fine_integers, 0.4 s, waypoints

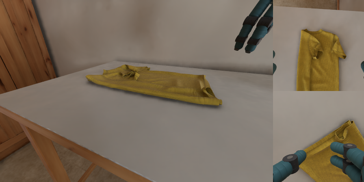R 557 -98 934, 1 20 -98, -87 49 9, 36, tips 0 -27 145, 12 26 147, -12 26 147. L 549 186 1168, 1 43 -90, 100 0 1, 126, tips 0 76 145, 12 -74 146, -12 -74 146. Base. Head 24 26. Camera 176 36 948, 82 37 -43, 41 -91 0
55652,-9796,93436,-15128,26209,2550,3620,0,-2745,14516,1152,2605,14660,-1151,2566,14654,54851,18647,116762,-19787,-19826,-4500,12610,0,7561,14537,1152,-7412,14642,-1152,-7417,14637,0,0,0,4191,4509

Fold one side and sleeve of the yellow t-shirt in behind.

56155,-9717,93056,-15155,26271,2583,3626,0,-2756,14514,1152,2615,14654,-1151,2561,14646,55508,18897,116354,-19773,-19807,-4404,12610,0,7551,14542,1151,-7350,14636,-1152,-7355,14631,5417,1662,33,4187,4511
